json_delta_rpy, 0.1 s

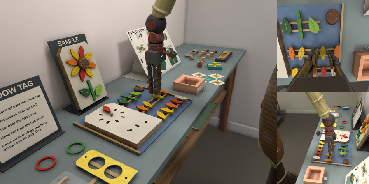R 607 127 64, -1 0 -100, 14 -99 0, 32. Camera 68 814 465, 62 -66 -43, -74 -68 -3

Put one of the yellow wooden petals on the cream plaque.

{"arm": {"position": {"x": -0.4, "y": -0.5, "z": -4.3}, "rotation": {"roll": 0.0, "pitch": 0.0, "yaw": -0.2}}}
